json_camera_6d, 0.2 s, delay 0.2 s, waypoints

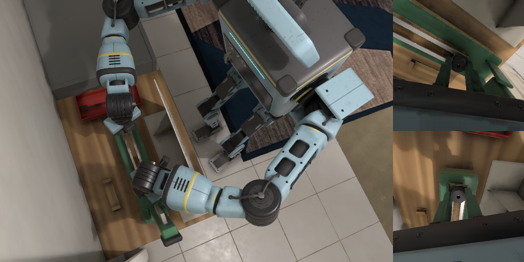R -245 -9 1197, -11 31 94, 75 -59 29, 25. L -159 193 1142, -12 32 94, 64 75 -17, 25. Base. Camera 1264, 12 -31 -94
{"right": {"position": [-0.245, -0.009, 1.197], "rotation": [-0.650, -0.741, 0.170, 0.752, -0.594, 0.288], "gripper": 0.025}, "left": {"position": [-0.159, 0.193, 1.142], "rotation": [0.756, -0.584, 0.296, 0.644, 0.746, -0.172], "gripper": 0.025}, "base": [0.000, 0.000, 0.000]}

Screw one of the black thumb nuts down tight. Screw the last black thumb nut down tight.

{"right": {"position": [-0.245, -0.009, 1.195], "rotation": [-0.648, -0.742, 0.170, 0.753, -0.592, 0.288], "gripper": 0.000}, "left": {"position": [-0.159, 0.192, 1.140], "rotation": [0.754, -0.587, 0.295, 0.647, 0.741, -0.179], "gripper": 0.000}, "base": [0.000, 0.000, 0.000]}
